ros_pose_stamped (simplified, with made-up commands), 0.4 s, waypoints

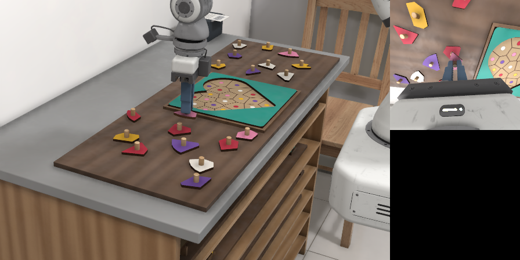R 517 13 71, 0 1 -100, 16 -99 -1, 9. Camera 41 1165 617, 33 -84 -44, -92 -39 4
pose: {position: {x: 0.5175, y: 0.0131, z: 0.0711}, orientation: {x: -0.997, y: -0.079, z: 0.000, w: 0.003}}
gripper: {position: 0.0091}

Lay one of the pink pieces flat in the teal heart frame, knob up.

pose: {position: {x: 0.5200, y: -0.0912, z: 0.0678}, orientation: {x: -0.991, y: -0.134, z: -0.002, w: -0.001}}
gripper: {position: 0.0068}
